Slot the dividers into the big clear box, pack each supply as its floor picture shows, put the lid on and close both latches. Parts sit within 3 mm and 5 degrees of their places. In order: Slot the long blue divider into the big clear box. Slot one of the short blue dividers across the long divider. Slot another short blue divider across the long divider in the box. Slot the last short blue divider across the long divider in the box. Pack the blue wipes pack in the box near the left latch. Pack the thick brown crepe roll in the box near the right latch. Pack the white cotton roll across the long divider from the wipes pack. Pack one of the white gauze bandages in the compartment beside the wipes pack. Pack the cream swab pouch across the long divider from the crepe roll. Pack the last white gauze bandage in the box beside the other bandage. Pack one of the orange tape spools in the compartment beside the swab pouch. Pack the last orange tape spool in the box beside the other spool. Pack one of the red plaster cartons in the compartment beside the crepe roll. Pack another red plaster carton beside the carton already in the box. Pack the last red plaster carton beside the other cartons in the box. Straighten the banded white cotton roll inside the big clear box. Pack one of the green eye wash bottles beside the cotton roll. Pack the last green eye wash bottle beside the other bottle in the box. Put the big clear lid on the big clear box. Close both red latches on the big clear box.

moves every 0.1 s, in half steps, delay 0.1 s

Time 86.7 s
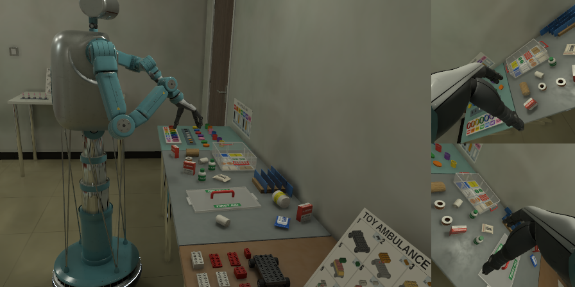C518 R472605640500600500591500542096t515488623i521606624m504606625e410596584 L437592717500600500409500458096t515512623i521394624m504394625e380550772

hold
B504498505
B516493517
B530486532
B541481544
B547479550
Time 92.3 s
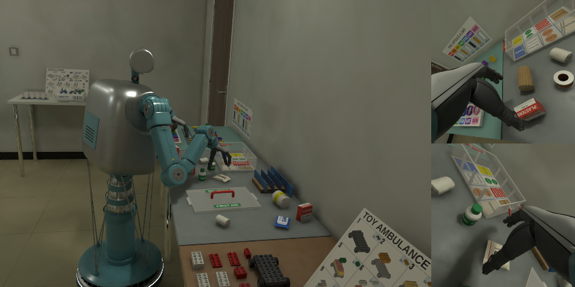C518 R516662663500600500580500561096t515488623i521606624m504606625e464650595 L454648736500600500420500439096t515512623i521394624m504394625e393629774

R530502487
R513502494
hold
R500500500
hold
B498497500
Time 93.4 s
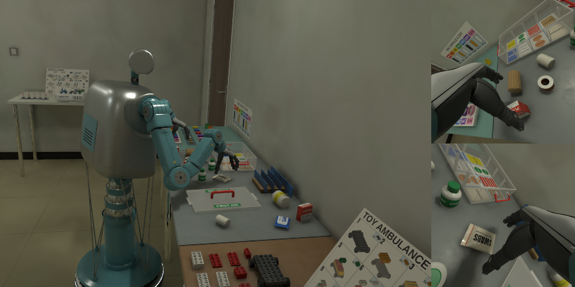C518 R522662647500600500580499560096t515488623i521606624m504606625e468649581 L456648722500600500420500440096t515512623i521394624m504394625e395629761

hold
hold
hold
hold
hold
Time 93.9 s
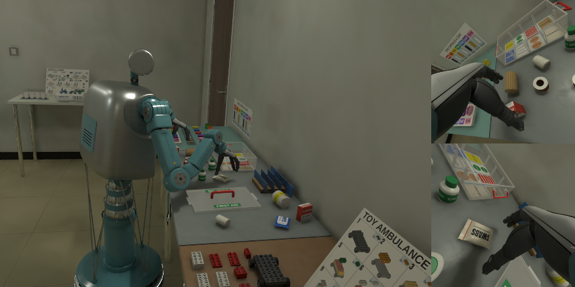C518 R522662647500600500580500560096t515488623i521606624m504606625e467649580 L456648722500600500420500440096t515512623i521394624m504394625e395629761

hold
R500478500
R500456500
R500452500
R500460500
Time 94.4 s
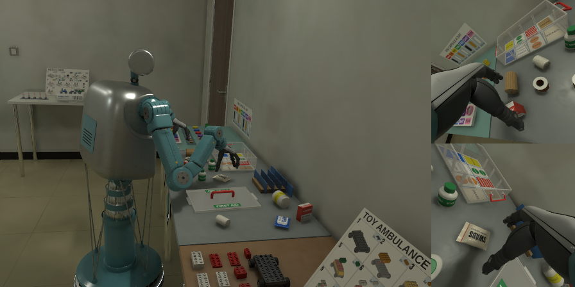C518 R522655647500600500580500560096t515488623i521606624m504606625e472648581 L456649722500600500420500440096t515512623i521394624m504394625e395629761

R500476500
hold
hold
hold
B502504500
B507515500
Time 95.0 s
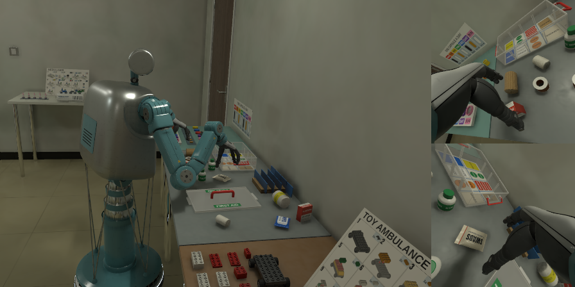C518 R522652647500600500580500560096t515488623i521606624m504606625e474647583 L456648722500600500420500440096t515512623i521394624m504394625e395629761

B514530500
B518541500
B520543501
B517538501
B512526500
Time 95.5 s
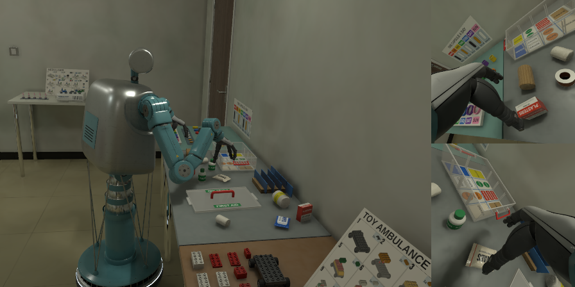C518 R518652667500600500580500560096t515488623i521606624m504606625e469647604 L452649742500600500420500440096t515512623i521394624m504394625e390629783

B505511500
hold
hold
hold
hold
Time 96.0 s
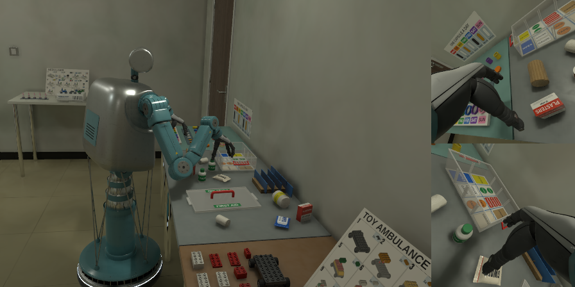C518 R517652672500600500580500560096t515488623i521606624m504606625e469647607 L451648747500600500420500440096t515512623i521394624m504394625e390629785

R500500500
hold
hold
hold
R500490500
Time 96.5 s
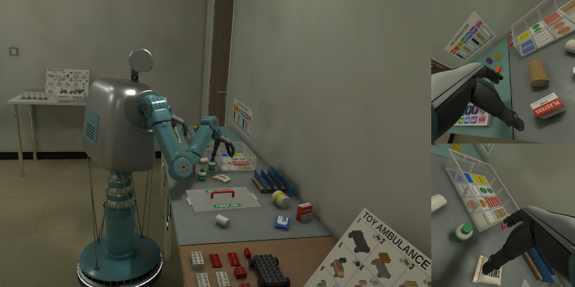C518 R517652672500600500580500560096t515488623i521606624m504606625e469647607 L451649747500600500420500440096t515512623i521394624m504394625e390629785

R500482500
R500486500
hold
hold
hold
B502504500
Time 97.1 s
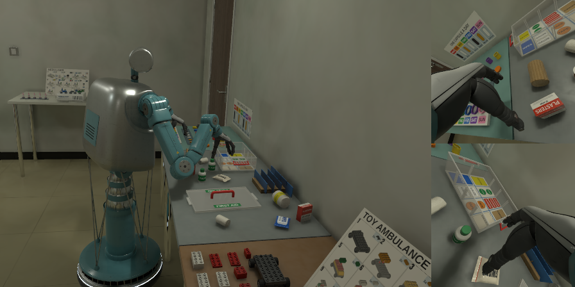C518 R517649672500600500580500560096t515488623i521606624m504606625e470646608 L451649747500600500420500440096t515512623i521394624m504394625e390629785

B507514500
B512525500
B514529499
B510522499
hold
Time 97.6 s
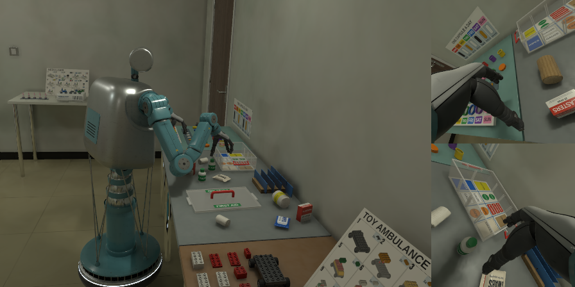C518 R514649684500600500580500560096t515488623i521606624m504606625e468646620 L448649760500600500420500440096t515512623i521394624m504394625e387629798

hold
hold
hold
hold
hold
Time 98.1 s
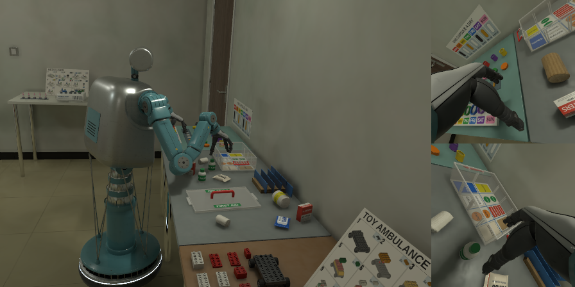C518 R514649684500600500580500560096t515488623i521606624m504606625e468646619 L448649759500600500420500440096t515512623i521394624m504394625e387629797

L515488511e509480511
L530478523e516460522
L535476527e517452525
L529480520e512458521
L515488511e506474513
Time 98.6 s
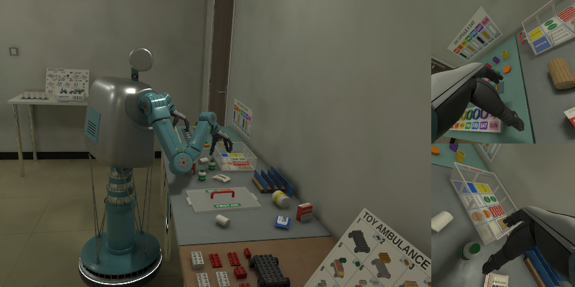C518 R514649684500600500580500560096t515488623i521606624m504606625e468646619 L454645763500600500420500440096t515512623i521394624m504394625e391620802

L504496506
hold
hold
hold
Re508486482
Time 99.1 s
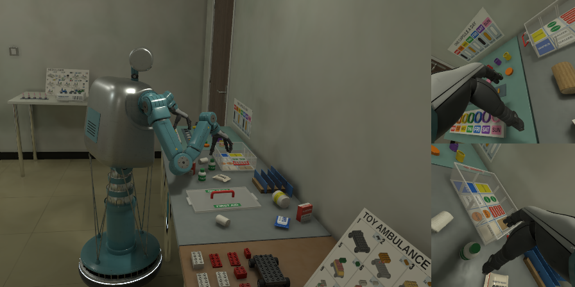C518 R514649684500600500580500560096t515488623i521606624m504606625e468646619 L455644764500600500420500440096t515512623i521394624m504394625e391619803

Re518472464
Re523464457
Re519466462
hold
hold
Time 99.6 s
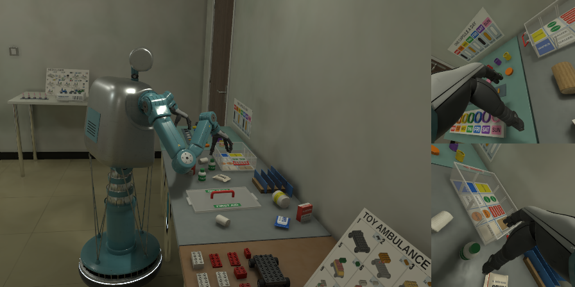C518 R514649684500600500580500560096t515488623i521606624m504606625e472639611 L455644764500600500420500440096t515512623i521394624m504394625e391619803

hold
hold
B500498495
B500492481
B500484464
B500478451
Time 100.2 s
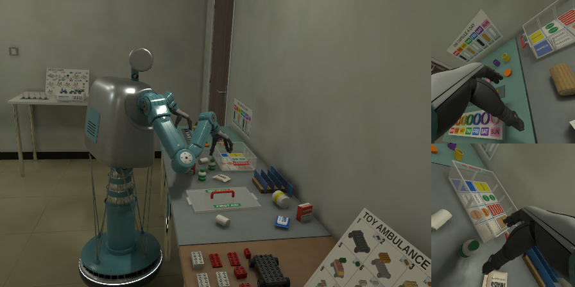C518 R515649677500600500582500557096t515488623i521606624m504606625e470639603 L459644760500600500418500443096t515512623i521394624m504394625e399619799

B500476446
B500479451
B500485464
B500493483
hold
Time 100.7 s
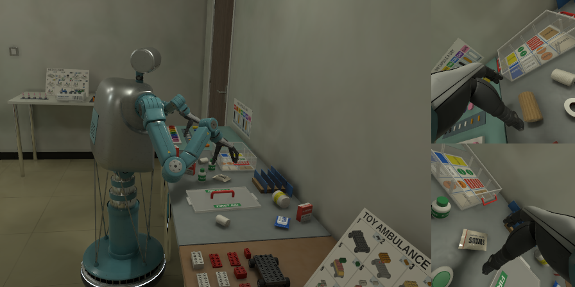C518 R519650645500600500591500542096t515488623i521606624m504606625e462639583 L478644736500600500409500458096t515512623i521394624m504394625e423619787

hold
hold
hold
hold
hold
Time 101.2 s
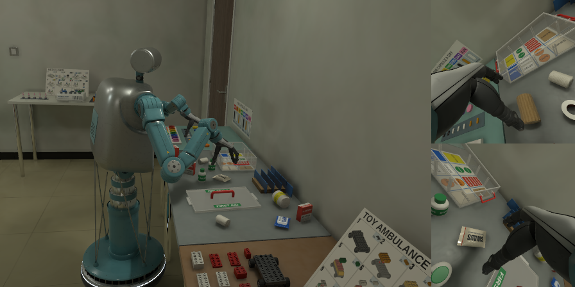C518 R519649645500600500590500543096t515488623i521606624m504606625e463639583 L477644736500600500410500457096t515512623i521394624m504394625e422619787

R500504500 L500504500e499512496
R500516500e504508493 L500516500e497550484
R502534501e506520487 L502534501e499588472
R502548501499500502500e507530485 L502548501499500502500e501592477
R500550500e504532487 L502552501e509560497
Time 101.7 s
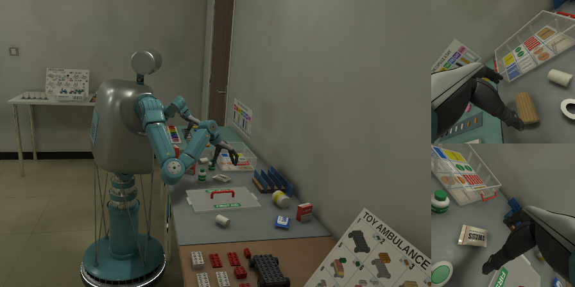C518 R519655646500600500590500543096t515488623i521606624m504606625e463643581 L477649736500600500409499458096t515512623i521394624m504394625e422633783

R500544500e504530487 L500546500e514532515
R500534500501500498500e509526486 L498532499e521520518
Re509514486 L498516499501500498500e519510513
R498502499
L498498499
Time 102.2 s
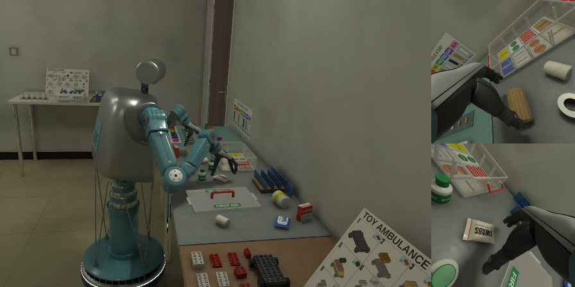C518 R519663645500600500590500543096t515488623i521606624m504606625e465648578 L478658737500600500409500457096t515512623i521394624m504394625e426639786

hold
hold
L502490501e510480508
L500478500e516462514
L500476500e517462512
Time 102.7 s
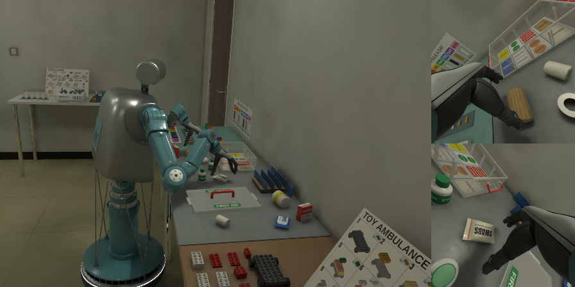C518 R519663645500600500590500543096t515488623i521606624m504606625e465648578 L477656736500600500410500457096t515512623i521394624m504394625e427635788

L500480500e512472508
hold
L500496500
hold
hold
B498497505
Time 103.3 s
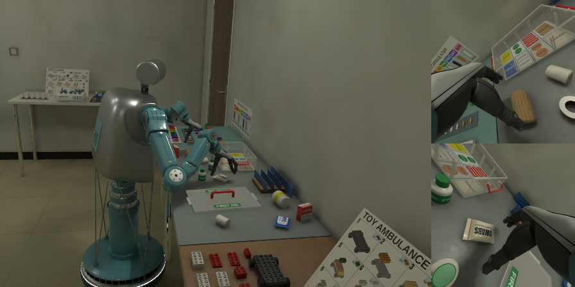C518 R519663645500600500590500543096t515488623i521606624m504606625e465648578 L477652736500600500409500457096t515512623i521394624m504394625e429631789

B493486519
B487472536
B483461549
B482458554
B483462550
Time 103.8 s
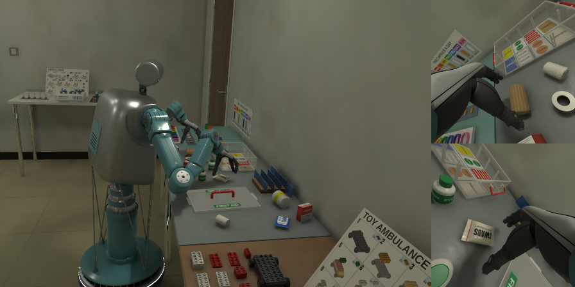C518 R521663647500600500585500553096t515488623i521606624m504606625e478648573 L469652732500600500415500447096t515512623i521394624m504394625e413631777

B487473536
B494487517
hold
hold
hold
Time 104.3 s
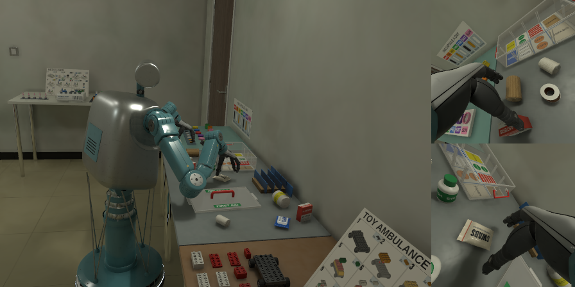C518 R523663648500600500580500560096t515488623i521606624m504606625e485648571 L464652729500600500420500440096t515512623i521394624m504394625e406631770

hold
L500500500
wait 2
B500500500
B502507500
B506520499
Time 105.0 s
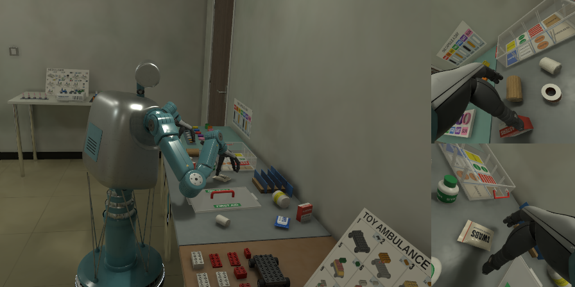C518 R523663648500600500580500560096t515488623i521606624m504606625e484648572 L464652729500600500420500440096t515512623i521394624m504394625e405631771

B509530499
B509530499
B506520500
hold
hold
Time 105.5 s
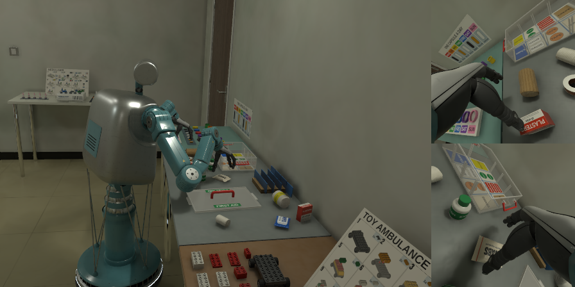C518 R518663661500600500580500560096t515488623i521606624m504606625e480648584 L459652742500600500420500440096t515512623i521394624m504394625e401631783

hold
hold
hold
hold
B500500499
B501499489
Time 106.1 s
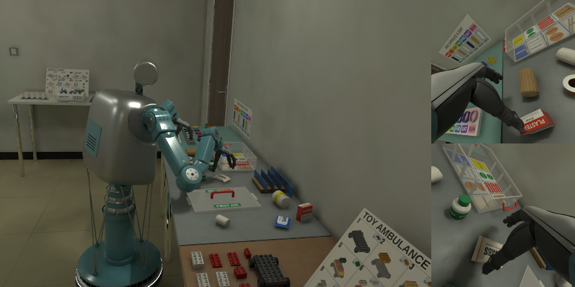C518 R519663660500600500580500560096t515488623i521606624m504606625e480648583 L460652741500600500420500440096t515512623i521394624m504394625e401631782

B504498472
B506497456
B507497447
B507497447
B506497455
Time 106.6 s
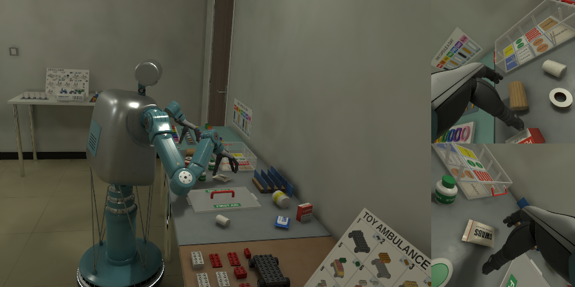C518 R520663642500600500588500548096t515488623i521606624m504606625e470648569 L473652730500600500412500452096t515512623i521394624m504394625e424631778

B504498471
hold
hold
R516498510 B500500500
R535500514
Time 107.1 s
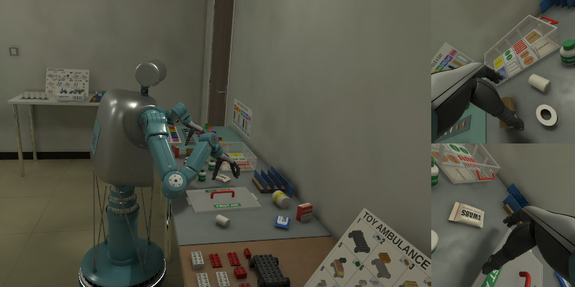C518 R521663633500600500591500542096t515488623i521606624m504606625e468648566 L480652724500600500409500458096t515512623i521394624m504394625e432631776

R541502516
R533500515
R518498510
hold
hold
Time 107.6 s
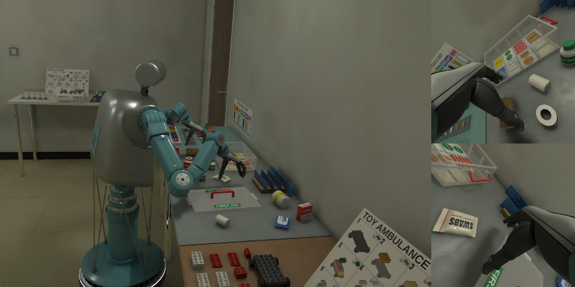C518 R528663636500600500591500542096t515488623i521606624m504606625e473648570 L480652723500600500409500458096t515512623i521394624m504394625e432631776

R500500500
B500501500
B502509500
B505524501
B507538503
B509546503
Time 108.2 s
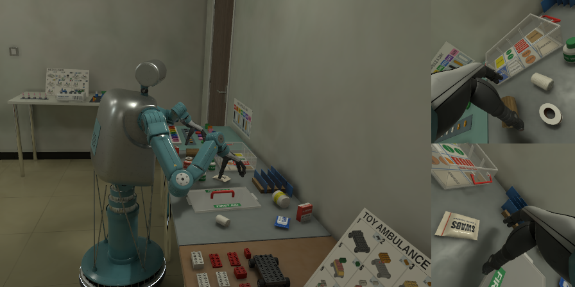C518 R527663642500600500591500542096t515488623i521606624m504606625e471648579 L479652730500600500409500458096t515512623i521394624m504394625e429631786

B509544503
B507534502
B503518501
hold
hold
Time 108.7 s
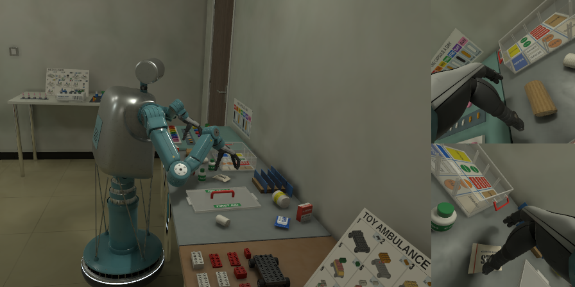C518 R523663661500600500590500543096t515488623i521606624m504606625e468648595 L473652749500600500409500457096t515512623i521394624m504394625e425631801

hold
hold
hold
hold
B499499502
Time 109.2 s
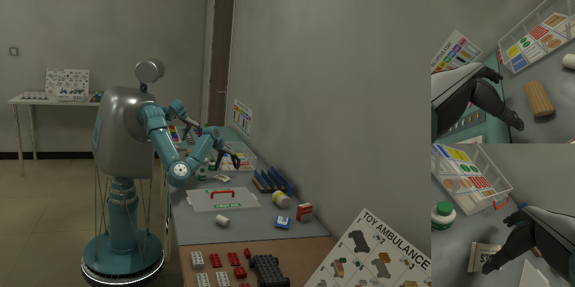C518 R523663661500600500590500543096t515488623i521606624m504606625e468648594 L474652748500600500409500457096t515512623i521394624m504394625e425631800

B492493511
B481483527
B470473541
B464468549
B465468549
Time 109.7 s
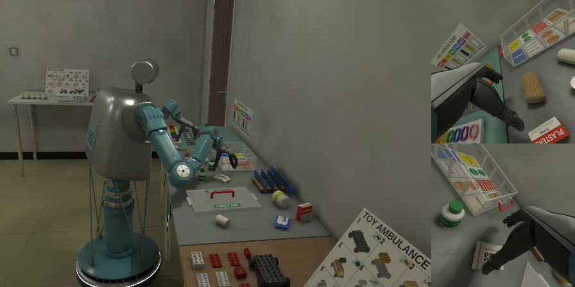C518 R519663662500600500585500553096t515488623i521606624m504606625e472648590 L460652743500600500415500448096t515512623i521394624m504394625e405631790

B471474541
B481483527
hold
hold
hold
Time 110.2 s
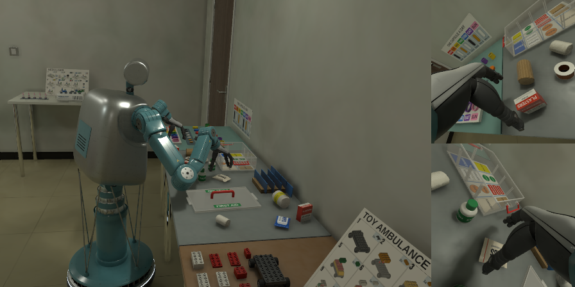C518 R515663663500600500580500560096t515488623i521606624m504606625e475648587 L450652738500600500420500440096t515512623i521394624m504394625e392631780

hold
hold
hold
R500486500
R500468500
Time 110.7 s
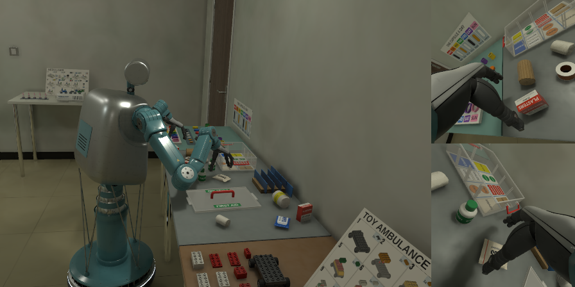C518 R515661663500600500580500560096t515488623i521606624m504606625e475648587 L450652739500600500420500440096t515512623i521394624m504394625e392631780

R500454500
R500450500
R500458500
R500470500
R500486500
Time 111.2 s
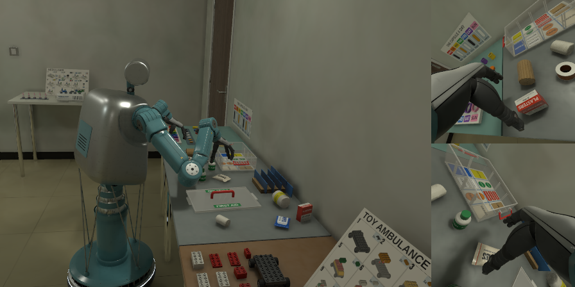C518 R515651663500600500580500560096t515488623i521606624m504606625e481644590 L450652739500600500420500440096t515512623i521394624m504394625e392631780

hold
R500500500
hold
B501501500
B504509501
B509520503
B511527504
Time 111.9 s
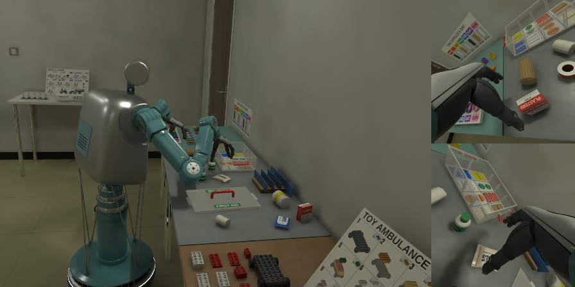C518 R515651667500600500580500560096t515488623i521606624m504606625e481644595 L449652743500600500420500440096t515512623i521394624m504394625e391631785

B510524503
B505512501
hold
hold
hold
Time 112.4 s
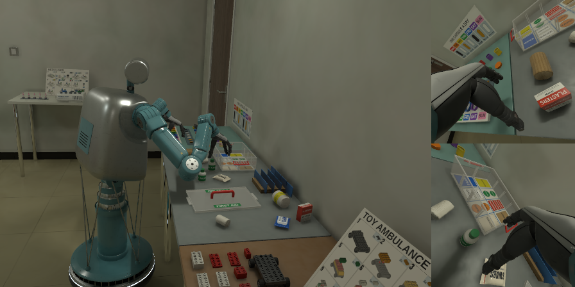C518 R513651675500600500580500560096t515488623i521606624m504606625e480644602 L447652750500600500420500440096t515512623i521394624m504394625e388631791

hold
hold
hold
B504498500
B514493500
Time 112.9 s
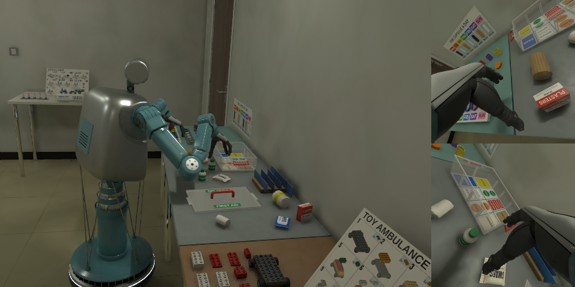C518 R513650675500600500580500560096t515488623i521606624m504606625e480644602 L447652750500600500420500440096t515512623i521394624m504394625e389631791

B524489500
B527488499
B519491499
hold
hold
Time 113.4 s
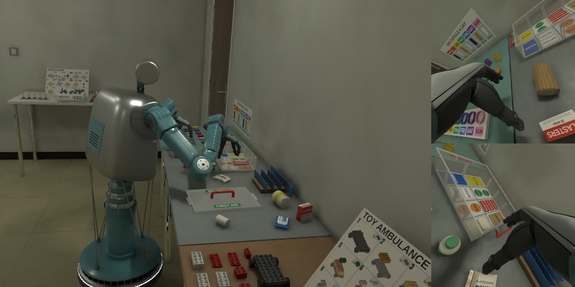C518 R525651677500600500580500560096t515488623i521606624m504606625e491644604 L459653752500600500420500440096t515512623i521394624m504394625e400631794

hold
hold
hold
hold
B500501499
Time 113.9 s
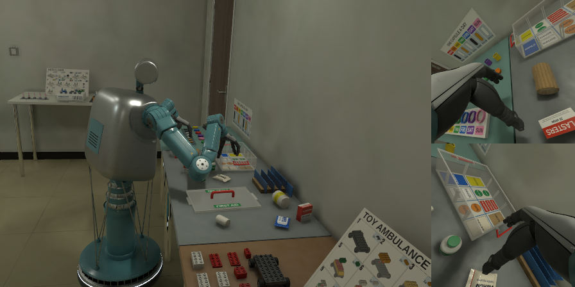C518 R524651677500600500580500560096t515488623i521606624m504606625e491644604 L458652752500600500420500440096t515512623i521394624m504394625e400631794

B504508489
B511521472
B518534456
B521541447
B521541446
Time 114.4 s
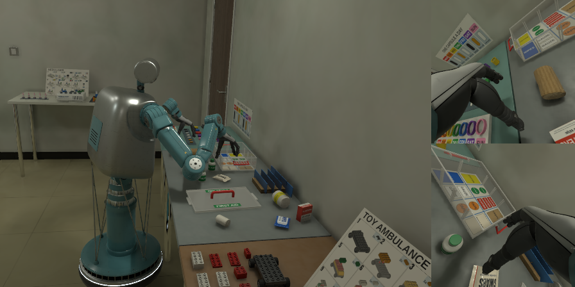C518 R521651675500600500586500550096t515488623i521606624m504606625e480644606 L465652757500600500414500450096t515512623i521394624m504394625e412631805

B517534455
B511522471
hold
hold
hold
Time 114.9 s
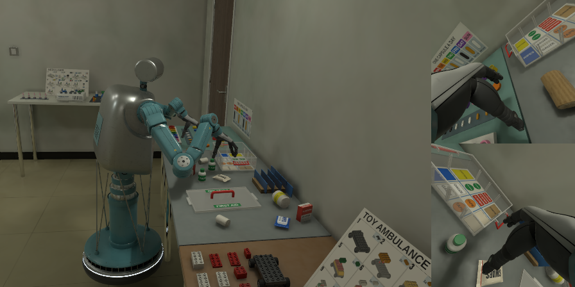C518 R519651673500600500591500542096t515488623i521606624m504606625e471644609 L471652760500600500409500458096t515512623i521394624m504394625e423631813

hold
hold
hold
hold
B498496502
B495487507
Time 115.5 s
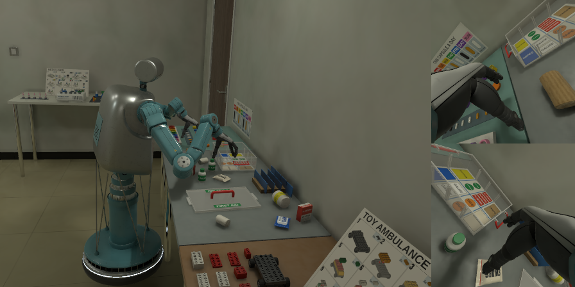C518 R519651673500600500591500542096t515488623i521606624m504606625e472644608 L471652760500600500409500458096t515512623i521394624m504394625e422631812

B491474513
B487463519
B483454523
B481447526
B480443529
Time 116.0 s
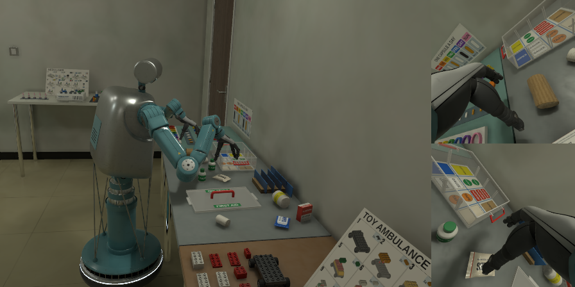C518 R522651662500600500588500548096t515488623i521606624m504606625e480644593 L468652747500600500412500452096t515512623i521394624m504394625e416631793

B480442530
B480443529
B481447527
B484454524
B487463519
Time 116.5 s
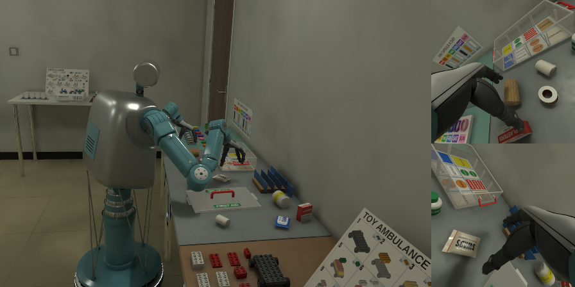C518 R529651645500600500582500557096t515488623i521606624m504606625e495644572 L466652723500600500418500443096t515512623i521394624m504394625e409631764

B490473514
B494484508
hold
hold
hold
